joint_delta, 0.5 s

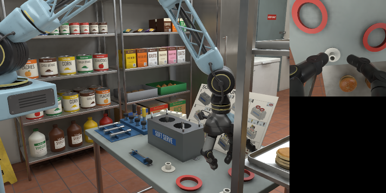R joints 43 52 -7 98 16 28 -44, 529 -520 108, 5 -1 -100, 95 -30 5, 36, tips 0 -31 176, 30 124 157, 0 29 178, -30 124 157. Torso joints 614. Base. Camera -203 -892 527, 69 68 -23, 70 -72 -3

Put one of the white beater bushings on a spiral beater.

R539538503465509496496501t500500500i500500500m500500500r500500500 B500500500
